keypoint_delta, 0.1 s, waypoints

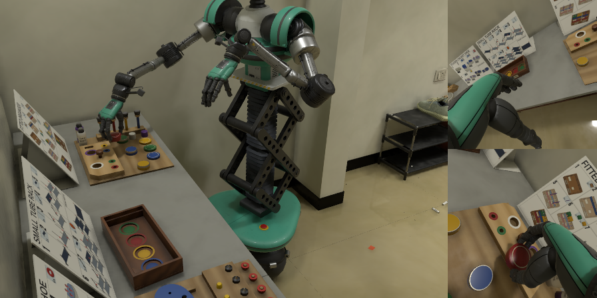R -444 739 1549, 0 100 0, -56 0 -83, 47, tips 15 16 124, 24 77 126, 6 78 125, -10 43 56, -22 42 51. L -27 529 1401, 0 100 0, 74 0 67, 96, tips 15 12 123, 21 -106 124, 4 -106 125, -13 -107 122, -28 -104 102. Base. Camera 844, 0 46 89, 100 1 0

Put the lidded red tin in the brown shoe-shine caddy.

R501500498492499489507499513t502517497i499492499m500491498r500500500l501499501 L501501498500499500499499500 B525533513
